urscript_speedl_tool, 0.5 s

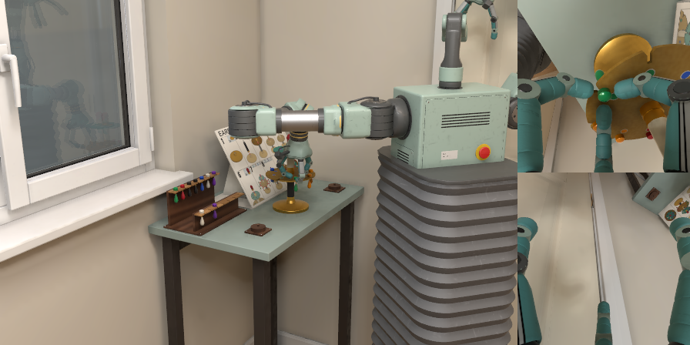R 647 114 1975, -10 91 41, -84 -30 46, 142, tips 0 -82 147, 71 41 147, -71 41 147. L 116 604 1989, -4 98 18, -95 -9 29, 25, tips 0 21 132, 18 -10 132, -18 -10 132. Base. Camera 729, 0 28 96, 100 2 0

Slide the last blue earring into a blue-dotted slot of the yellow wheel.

speedl(in_tool([0.000, 0.000, 0.000, 0.00, 0.00, 0.00]), a=5) # right
rq_move(0) # right
set_thumb([0.000, 0.000, 0.000]) # right
set_index([0.000, 0.000, 0.000]) # right
set_middle([0.000, 0.000, 0.000]) # right
speedl(in_tool([0.030, 0.004, -0.029, 0.00, 0.01, 0.00]), a=5) # left
rq_move(204) # left
set_thumb([0.000, 0.002, 0.001]) # left
set_index([0.000, 0.000, 0.000]) # left
set_middle([0.000, 0.000, 0.000]) # left
set_base([0.000, 0.000, 0.000])
